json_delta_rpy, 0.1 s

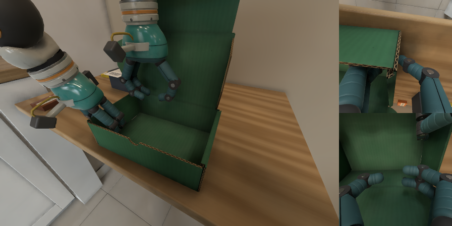R 452 116 91, 3 -3 -100, 23 97 -2, 30, tips 0 -28 129, 12 20 131, -12 18 131. L 407 212 26, 29 -16 -94, 24 97 -9, 9, tips 0 11 146, 12 -14 146, -12 -15 147. Base. Head 12 35. Camera 194 18 240, 80 17 -57, 21 -98 0

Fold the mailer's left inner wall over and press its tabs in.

{"right": {"position": {"x": 6.8, "y": 16.5, "z": -1.2}, "grip": 0.11, "thumb": {"thumb_x": 0.0, "thumb_y": 4.1, "thumb_z": -0.2}}, "left": {"rotation": {"roll": -0.1, "pitch": -0.2, "yaw": 0.0}, "grip": 0.00}}
